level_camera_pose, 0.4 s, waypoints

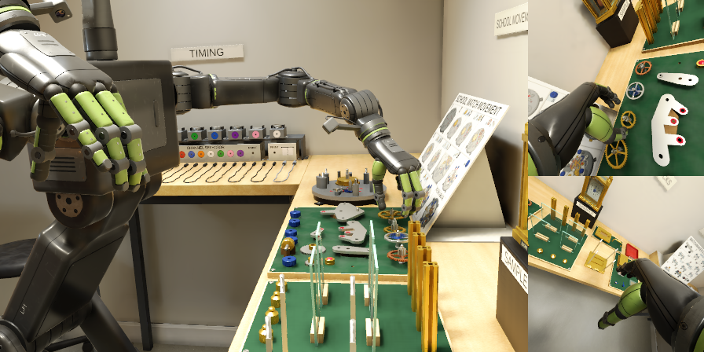R -178 90 471, 0 100 0, 93 0 -36, 96, tips 15 -12 123, 21 106 124, 4 106 125, -13 107 122, -28 104 102. L 247 285 953, 2 100 -2, -57 2 82, 48, tips 15 -15 124, 24 -78 126, 6 -78 125, -10 -40 66, -21 -39 60. Base. Camera 344, -1 21 98, 100 5 0
R456523368500600500593500464096t500500500i500500500m500500500r500500500l500500500 L562571488502600498443502582048t500500500i500500500m500500500r500500500l500500500 B500500500

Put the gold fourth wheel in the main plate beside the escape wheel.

L562582488501600498443502582048
